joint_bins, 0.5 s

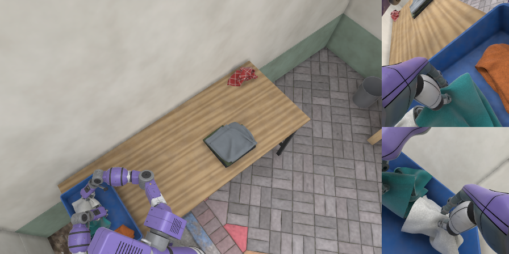R joints 82 42 -49 75 87 -60 -42, 622 -190 129, 12 8 -99, 53 84 14, 0, tips 19 44 123, 24 61 127, 3 57 125, -12 52 122. L joints 100 5 -79 69 93 -78 -64, 492 -103 123, 15 13 -98, 52 83 19, 4, tips 15 -41 123, 21 -60 125, 4 -59 125, -13 -55 122. Torso joints 425. Base. Camera -205 -77 1983, 19 -39 -90, -94 -35 -5

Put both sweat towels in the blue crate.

112 136 130 128 130 134 114 0 128 128 128 128 128 128 128 128 128 128 128 128 113 117 124 120 120 141 126 0 128 128 128 128 128 128 128 128 128 128 128 128 128 128 128 128
